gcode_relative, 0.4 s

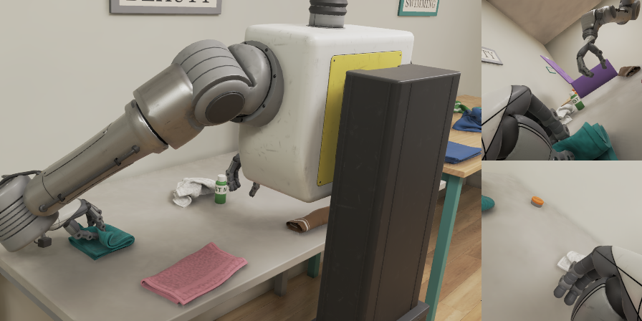R 469 -257 108, 2 11 -99, 97 24 5, 44, tips 14 21 134, 25 81 135, 6 81 135, -11 81 132. L 587 147 42, 3 -63 -77, -11 77 -63, 3, tips 18 -45 132, 25 -64 136, 7 -64 136, -12 -56 131. Base. Camera -531 801 667, 66 -69 -31, -70 -71 7

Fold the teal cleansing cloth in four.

T1 G91 G1 X0.0 Y0.0 Z0.0 A0.0 B0.0 C0.0 S44.2
T2 G91 G1 X-0.4 Y1.2 Z-3.3 A-1.3 B-0.2 C-0.1 S0.0
